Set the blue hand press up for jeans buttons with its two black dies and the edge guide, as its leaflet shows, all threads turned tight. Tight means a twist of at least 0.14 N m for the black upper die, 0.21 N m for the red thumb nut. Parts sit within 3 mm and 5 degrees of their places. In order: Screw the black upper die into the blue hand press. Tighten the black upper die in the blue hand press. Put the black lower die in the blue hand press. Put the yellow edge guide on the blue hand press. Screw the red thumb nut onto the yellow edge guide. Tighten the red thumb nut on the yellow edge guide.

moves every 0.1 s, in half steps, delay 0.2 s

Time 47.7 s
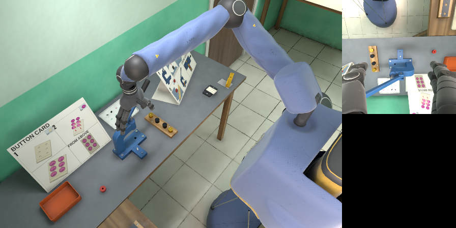C551 R455727429500600500427500432152t500408677i515590678m485590678e555630476

R503498499
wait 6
R501498498
hold
Rt500501500i500499500m500499500
R506502502501500503500t500509500i500491500m500491500
R510510508502498505500t500512500i500488500m500488500e512494513
R518520515504496508500t500511500i500489500m500489500e521492525
R525526520505494510500t500509499i500490499m500490499
R528530523507492511500t500507500i500489500m500489500
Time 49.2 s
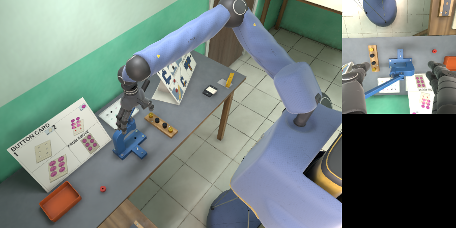C551 R456729430498600501428500431139t500418677i515580679m485580679e558628479

R527532525506492513500t500506500i500489500m500489500
R526532522506494513500t500506500i500489500m500489500
R526532522506494513500t500507500i500489500m500489500
R526532522506494513500t500507500i500489500m500489500
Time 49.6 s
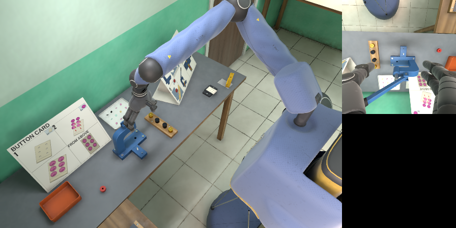C551 R461737436489599505432496427118t500427677i515568678m485568678e563629490

R526532522506494513500t500508500i500489500m500489500
R527532525507494511500t500508500i500488500m500488500
R526534522505492510500t500509500i500488497m500488497e522506538
R526534522504492512500t500509500i500488492m500488492
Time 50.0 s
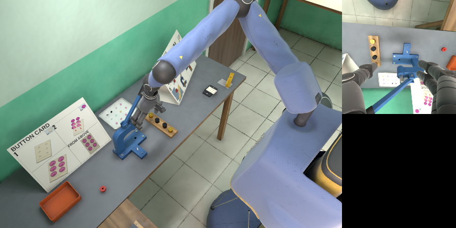C551 R466744441479597509435493424097t500435677i515555678m485555678e568631499

R526534522506494513500t500509500i500488486m500488486
R525532524506494513500t500509500i500489485m500489485
R525532524504494512500t500510495i500497492m500497492
R525534524504494512500t500512490i500497495m500497495
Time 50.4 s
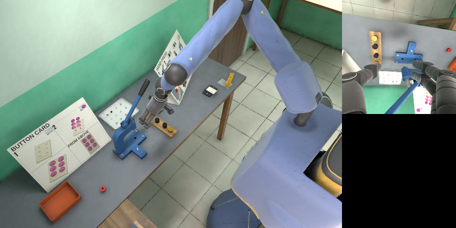C551 R471752447470595511440491420070t500446677i515538668m485538668e573632507

R526534522504492512500t500512485e521516535
R524534522504492512500t500511489i500499499m500499499e522516534
R526534522504494512500t500507500i500496498m500496498
R525534524503494514500t500497504i500500499m500500499
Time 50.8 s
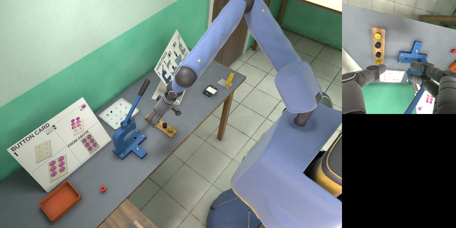C551 R477759453461591512446488417050t500461665i515534661m485534661e578635514

R525534524503492514500t500499499
R525534524504494512500t500501495i500499500m500499500
R524532522504494512500t500505496i500496499m500496499
R524532522503494514500t500501496i500500501m500500501e521528540
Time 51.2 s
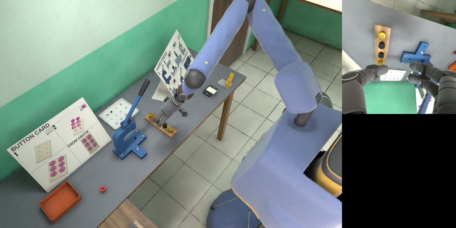C551 R482767459451586512451485414048t500463665i515533660m485533660e582641523

R526534522503494514500t500500497
R525534524504492512500i500503501m500503501
R525536524504492512500
R521536523503494514500
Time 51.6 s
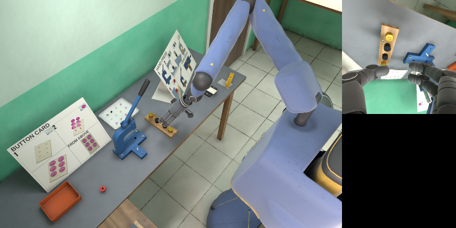C551 R487774464442581512457482411044t500465659i515532660m485532660e587647532

R520538522501494513500
R515540523502494511500e529564553
R509542522502494511500e529566549
R501538515501496509500e521564542
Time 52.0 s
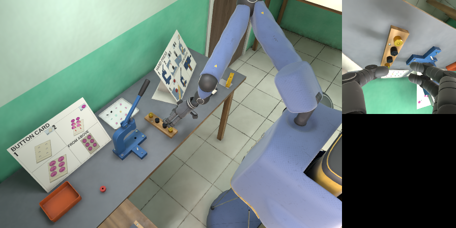C551 R491783470435575510463480409046t500465659i515534661m485534661e592659542

R495530509500498506500
R492520504
R491514501
hold
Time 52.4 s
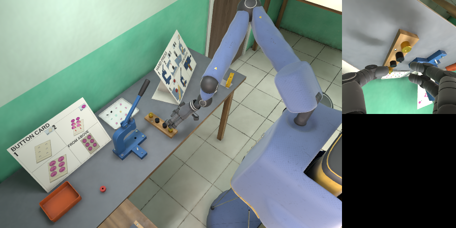C551 R491791473430571509467479408046t500465659i515534661m485534661e594669548

R497500497
hold
hold
R501498498
hold
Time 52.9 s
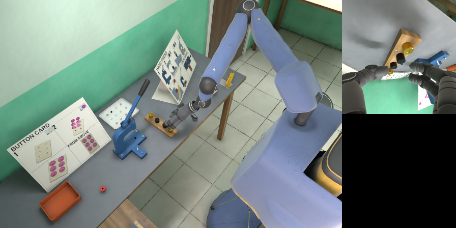C551 R490792473430571509467479408046t500465659i515534661m485534661e594671549

R501496496
R500496494
hold
hold
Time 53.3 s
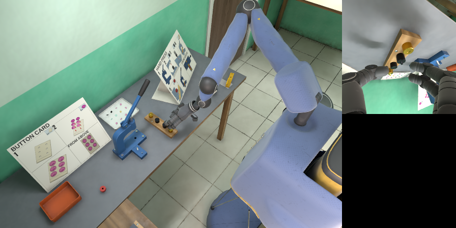C551 R490792473430571509467479408046t500465659i515534661m485534661e594670549

R499500497t500499500i500499500m500499500
R484518496t500503500i500496500m500496500
R470536495
R465542498e471546502
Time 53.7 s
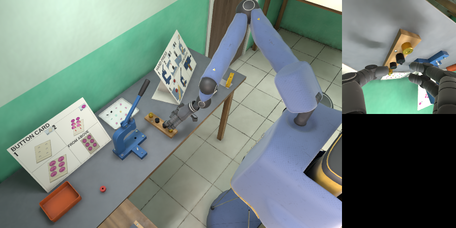C551 R489794473430571509467479408045t500465659i515533661m485533661e592672549

R468536499t500502499i500499499m500499499e478540502
R477526498t500501500i500499500m500499500e489534507
R488514498t500501500e497524508
R494504498e500512504
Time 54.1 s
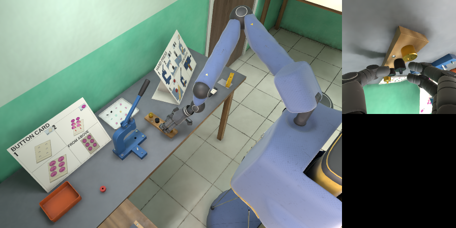C551 R482802473430571509467479408039t500468658i515530660m485530660e586680549

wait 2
R501498498
Rt500504500i500495500m500495500
Rt500512500i500488500m500488500
Ri500488500m500488500
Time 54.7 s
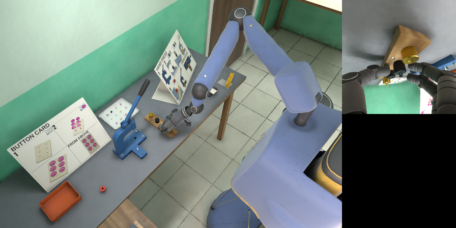C551 R481803473430571509467479408038t500469659i515529660m485529660e586681549

Rt500509500i500494500m500494500
Rt500496499i500499499m500500499
Rt500500497i500495497m500498498
Rt500505495i500491495m500494496
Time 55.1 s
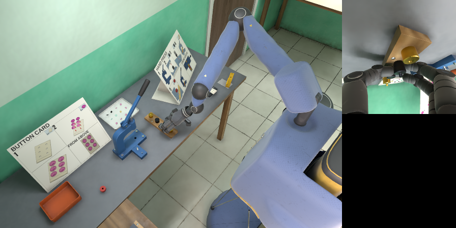C551 R481803473430571509467479408019t500478660i515522661m485519660e586681549

Rt500510494i500490495m500491496
hold
R499492497t500511495i500489496m500494498
R499484497t500510496m500496500
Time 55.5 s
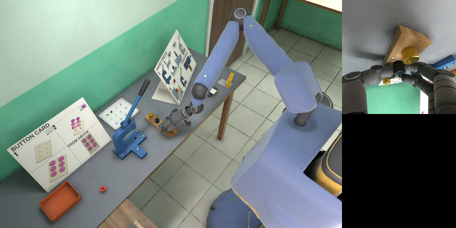C551 R481803473430571509467479408017t500477657i515520660m485513657e586681549

R501478496i500489497m500497500
R501478496t500509496m500498500
R501484498t500507496i500490496m500499500
Rt500506497i500491497m500501501
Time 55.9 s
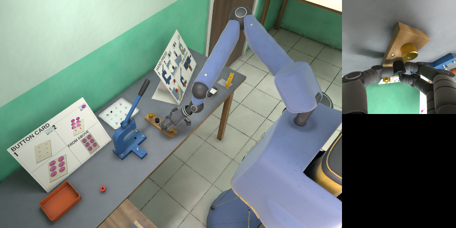C551 R481800473430571509467479408015t500478658i515520661m485511657e587678548

Rt500505498i500492497m500502501
Rt500504498
Rm500510505
Rm500509503
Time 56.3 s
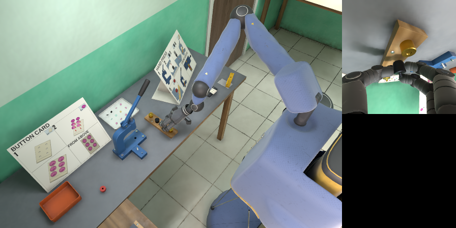C551 R481799473430571509467479408015t500478659i515520661m485511657e587678548

Rm500512505
Rm500512505
Rm500512504
Ri500493497m500513504
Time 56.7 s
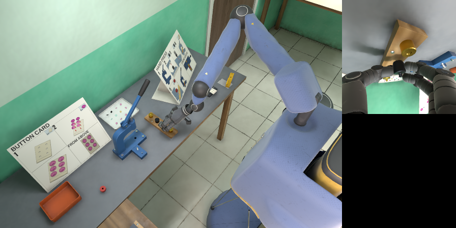C551 R481799473430571509467479408021t500477659i515520661m485522662e587678548

Rm500513503
Rm500513503
hold
hold
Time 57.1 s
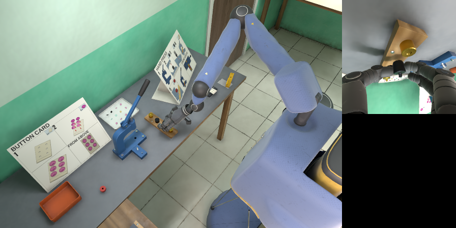C551 R481799473430571509467479408029t500477659i515520661m485537667e587678548

hold
hold
hold
R492480493502494501500
R484464492502488501500e526488510
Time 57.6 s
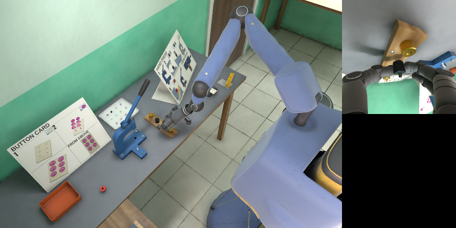C551 R481799473430571509467479408032t500477659i515520661m485544668e587678548

R471468487500478500500e534502519
R459480483499470502500e536526528
R453490483499466502500e530538528
R452492485497466501500e523538524
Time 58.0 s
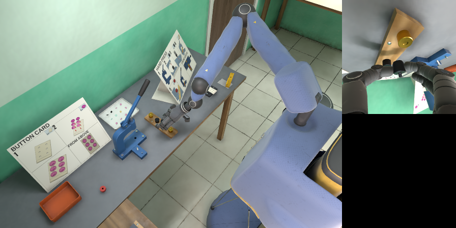C551 R476793471429571501478479405033t500477659i515520661m485544668e592678551

R452494480497464501500e513536518
R453494478497464503500e506534513
R454494481497464503500e499532508
R453496483499464504500e493528506
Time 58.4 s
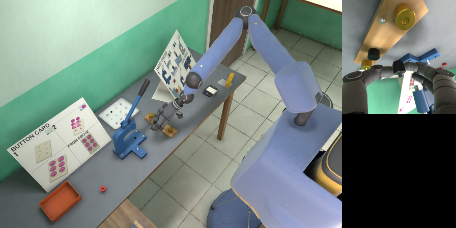C551 R466792467431570482503478402033t500477659i515520661m485544668e594683553

R451496482499464502500
R450496479497466501500
R441496470497470501500
R437496464497474501500e442516472
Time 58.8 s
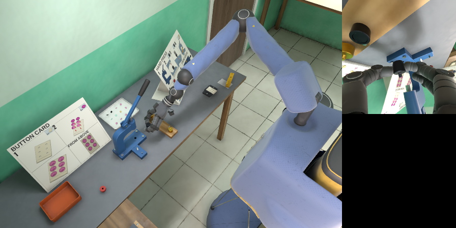C551 R456792463437569464529477407033t500477659i515520661m485544668e589687553

R441492459499484502500
R451490460
R466492470
R479494482
